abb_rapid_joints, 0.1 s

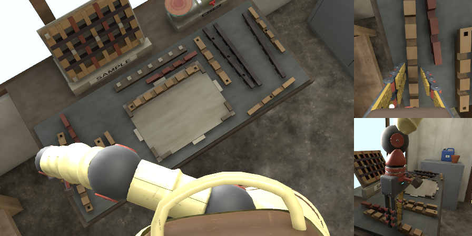R joints -62 43 34 71 0 32 46, 332 566 53, 0 0 -100, 27 -96 0, 36. Torso joints 410. Camera 73 235 1479, 28 -3 -96, -15 -99 -1
MoveAbsJ [-61.8,43.3,33.6,71.2,0.4,31.7,45.7], vmax, fine, tool0;
g_MoveTo 36.4;
Set_torso [409.6];

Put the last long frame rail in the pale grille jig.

MoveAbsJ [-61.9,44.0,33.8,70.8,0.4,31.2,45.8], vmax, fine, tool0;
g_MoveTo 0.4;
